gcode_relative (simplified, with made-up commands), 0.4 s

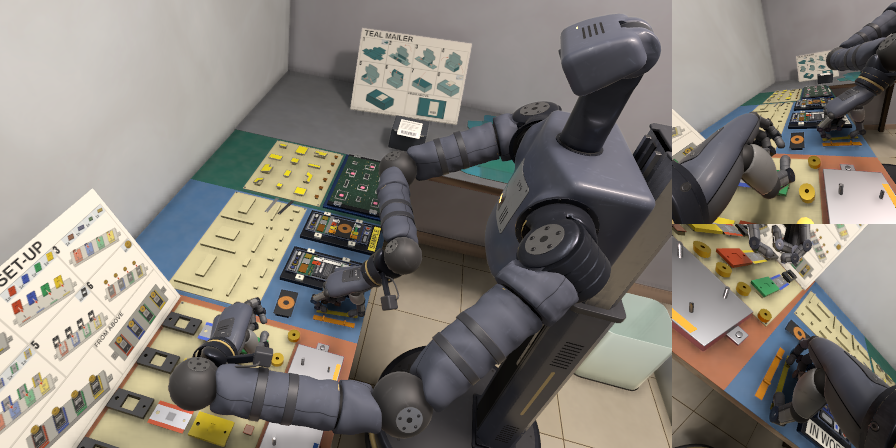R 407 170 -4, 2 -2 -100, 99 14 2, 29, tips 15 16 109, 15 78 111, 6 43 73, -10 40 65, -21 39 59. L 520 309 69, -34 -53 -78, -43 82 -38, 4, tips 18 -34 107, 18 -61 108, 6 -43 73, -10 -40 66, -21 -39 59. Base. Camera 330 800 790, 13 -75 -65, -96 -25 10

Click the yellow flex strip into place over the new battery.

T1 G91 G1 X0.1 Y0.2 Z3.4 A0.0 B0.0 C0.0 S26.2
T1 M100 (thumb) 0.3 1.0 -0.6
T1 M100 (index) -0.2 -1.1 -0.4
T1 M100 (middle) 0.0 0.1 -2.8
T1 M100 (ring) 0.0 0.0 -2.8
T1 M100 (little) -0.1 0.5 -2.1
